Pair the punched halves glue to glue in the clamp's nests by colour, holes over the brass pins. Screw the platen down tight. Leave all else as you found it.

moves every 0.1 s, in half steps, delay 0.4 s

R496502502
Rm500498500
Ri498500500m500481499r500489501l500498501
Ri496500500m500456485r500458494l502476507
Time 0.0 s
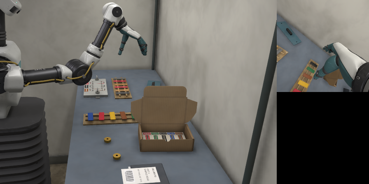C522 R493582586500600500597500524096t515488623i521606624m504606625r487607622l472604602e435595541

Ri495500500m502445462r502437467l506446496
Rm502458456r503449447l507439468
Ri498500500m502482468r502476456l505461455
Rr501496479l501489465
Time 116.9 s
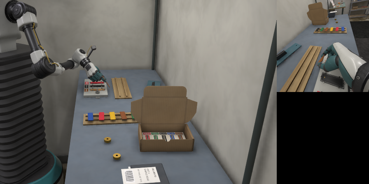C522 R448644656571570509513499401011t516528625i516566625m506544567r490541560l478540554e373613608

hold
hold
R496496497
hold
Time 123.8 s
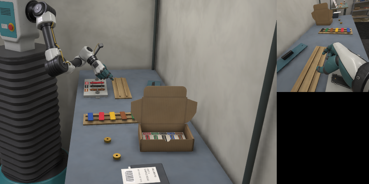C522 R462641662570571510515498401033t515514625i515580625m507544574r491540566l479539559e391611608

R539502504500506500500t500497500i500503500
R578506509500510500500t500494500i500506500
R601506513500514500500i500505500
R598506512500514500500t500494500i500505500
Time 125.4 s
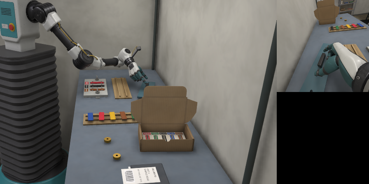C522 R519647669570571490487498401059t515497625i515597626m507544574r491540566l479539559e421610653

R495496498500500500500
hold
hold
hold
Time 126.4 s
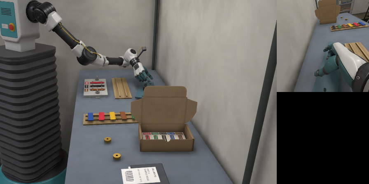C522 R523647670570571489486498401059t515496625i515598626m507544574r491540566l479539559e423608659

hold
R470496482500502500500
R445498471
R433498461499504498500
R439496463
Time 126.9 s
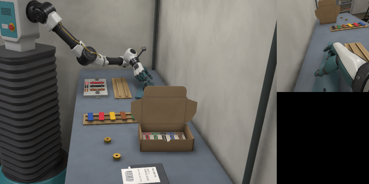C522 R522647670570571489486498401059t515496625i515598626m507544574r491540566l479539559e423608658

R456496474
R479498487500502500500
R493496495
hold
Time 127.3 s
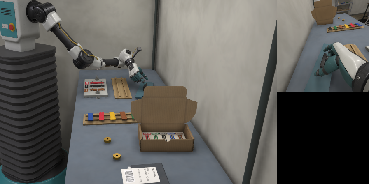C522 R511647664570570487484498401059t515496625i515598626m507544574r491540566l479539559e418611644

hold
hold
R507510496
R518522495
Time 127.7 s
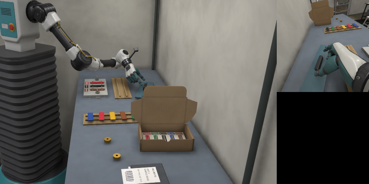C522 R509647663570571487484498401059t515496625i515598626m507544574r491540566l479539559e418611642

R516528496
R507524496
R500522496
R498516496
R496508497
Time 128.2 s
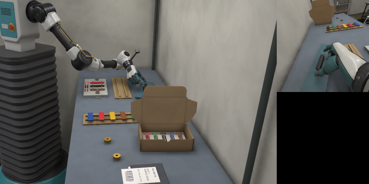C522 R512651662570571487483498401059t515496625i515598626m507544574r491540566l479539559e418611645

hold
hold
Rt500504500i500495500
Rt500510500i500489500
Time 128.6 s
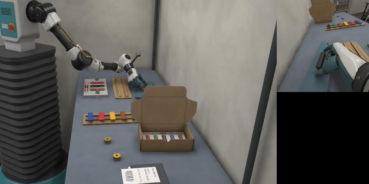C522 R513655662570571487484498401059t515496625i515598626m507544574r491540566l479539559e417612648

Ri500489500
Rt500508499i500496499
Rt500501500i500501500
Rt500509500i500488500m500500499r499501499
Rt501523499i502474498m500500497r500500497l500501498
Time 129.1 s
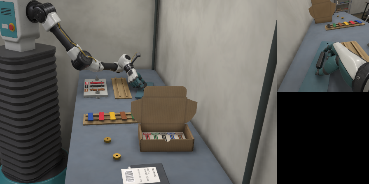C522 R513655662570571487484498401046t515505625i515588626m507544574r491540566l479539559e417612648

Rt502535495i503463494l501500497
Rm500500497r500500497l501500497
Rt502537493i503464492m500500497r500500497l501501498
Rt502536494i503465493m500500497r500500497l500500498
Rt502534494m500500497r500500497l500500498
Rt502532495i503467494m500500497r500500497l500500498
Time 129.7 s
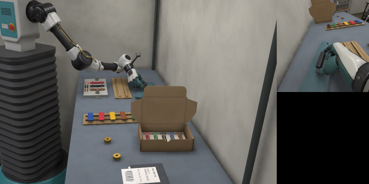C522 R513655662570571487484498401043t515507625i515586626m507544571r490540563l479539557e417612648

Rt502530496i503469495m500500497l500501498
R496486497t502527497i503472496m500500497r500501498l500501498
R496468497t502526497i503473496
R491448496500498500500t502525497i503474496m500501498l500501499
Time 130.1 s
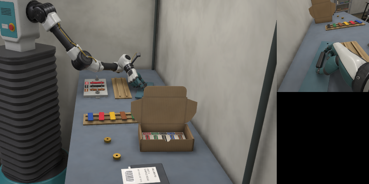C522 R513655662570571487484498401042t515507625i515586626m507544567r491540560l479539554e417612648

R482438496499496498500r499501499l500501499
R458446498501488497500
R429464500501480497500t504524498i502476497r499501499l500501499
R409480500500474500500t504523498i501478498r500501499
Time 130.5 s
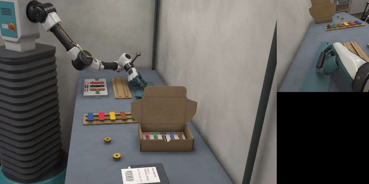C522 R513651662569571487484498401043t514507625i515585626m507544564r491541557l479541552e418611645

R402488501500472500500t504522498i501479498r500502499
R403490503500472500500t504521498i501480498
R405492502500476500500t504522498i502479498
R403494503500480500500
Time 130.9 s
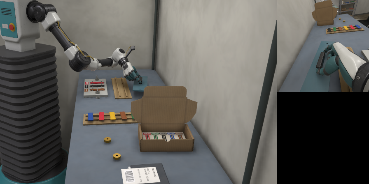C522 R501644663571571496497498400044t513506625i515585625m507545563r490542556l478542551e415609629

R404494505500486500500
R403492506500490500500
R404492507
R405492506500500500500
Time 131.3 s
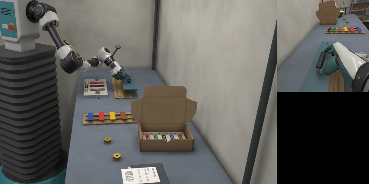C522 R482643665570571508514498401044t514506624i514585625m507545563r490543556l478542551e406607615

R405492506502504499500
R406492508501506497500
R408494507499508498500
R428494506
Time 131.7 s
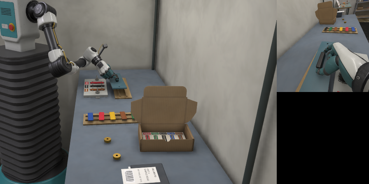C522 R465643666569571511518498402044t514506624i514585625m507545563r490543556l478542551e395613613

R458494503500502500500
R484496500
hold
hold
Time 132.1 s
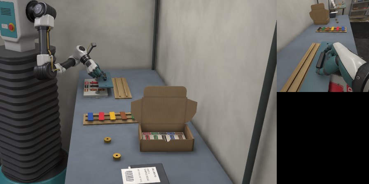C522 R447642667570571508514498401044t514506624i514585625m507545563r490543556l478542551e372622620

hold
hold
hold
hold
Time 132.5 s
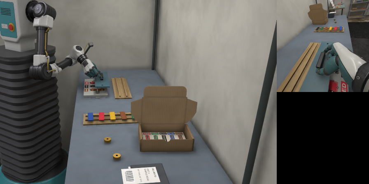C522 R444642668570571508514498401044t514506624i514585625m507545563r490543556l478542551e365623622

hold
R499498498
hold
R497498499
hold
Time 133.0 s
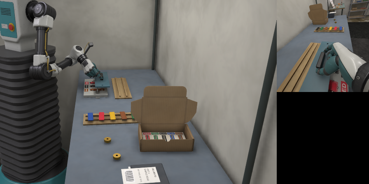C522 R444642668570571508514498401044t514506624i514585625m507545563r490543556l478542551e365623622

hold
hold
R475496496500502500500
R456498495
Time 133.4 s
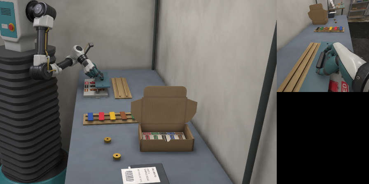C522 R445642668570571508514498401044t514506624i514585625m507545563r490543556l478542551e365623622

R453504494
R469508497
R485510497
R494508497
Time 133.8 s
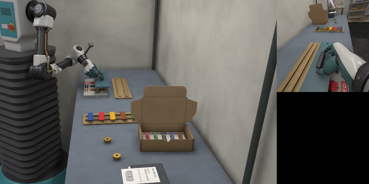C522 R444642668570571508513498401044t515506624i515585625m507545563r490543556l478542551e364624622

hold
R496500497
R496498500502504499500
hold
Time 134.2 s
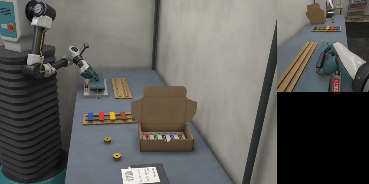C522 R437644667570571507513498401044t514506624i514585625m507545563r490543556l478542551e354623623

R496498500
R496500497499498498500
R496502497
R495502498
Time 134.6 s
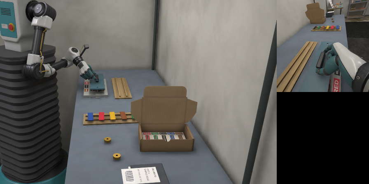C522 R437645667570571507512498401044t514506624i515585625m507545563r490543556l478542551e354623624

R496500500
hold
hold
hold
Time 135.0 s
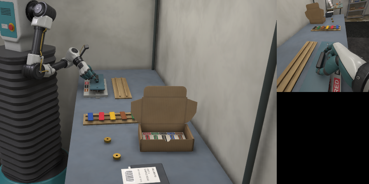C522 R437646667571570507512498401044t514506624i515585625m507545563r490543556l478542551e354623624

R497504499
R497510499
R496512497
R496510497
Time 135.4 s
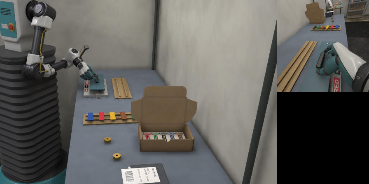C522 R437646667571570507512498401044t514506624i515585625m507545563r490543556l478542551e354623624

R495510498
R497510499t503517499i501484499
R497506499t501505500i501495500
Rt500499500i500501500
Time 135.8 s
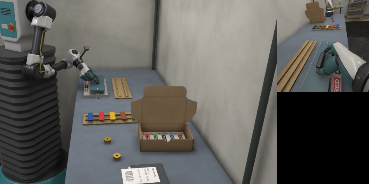C522 R437648667571570507512498401044t515506624i515585626m507545563r490543556l478542551e354623624

Rt500497500i500503500
Rt500495500i500504500
hold
Rt500498500i500503500m500499502r500499502l500499501
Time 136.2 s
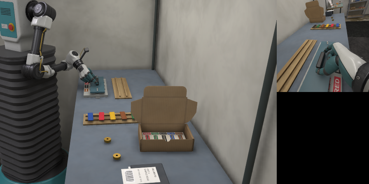C522 R437650667571570507512498401046t515505624i515587625m507545563r490543556l478542551e353623624

Rm500499506r500498504l500498504
Rm500498507r500497505l501497504
Rm500499507r500499506l501499505
Rm500500505
Rm500501504r500501503l500500503
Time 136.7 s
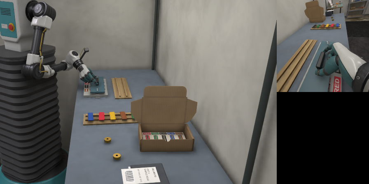C522 R437650667571570507512498401051t515501624i515592625m507544565r490542558l478541552e353623624

Rr500500502
Rr500500502l500500502
hold
Rr500499501l501500501
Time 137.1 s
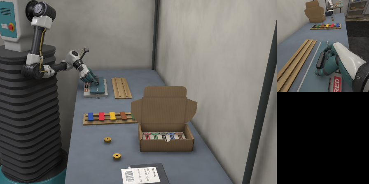C522 R437650667571570507512498401051t515501624i515592625m507543572r490541563l479540557e353623624

Rr500499501
R497492499
R497474499
R497456499
R497446499
R496452497
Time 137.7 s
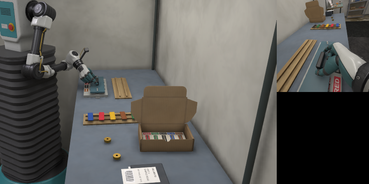C522 R437650667571570507512498401051t515501624i515592625m507544574r490540566l479539559e353623624

R496470497500500500500
hold
hold
hold
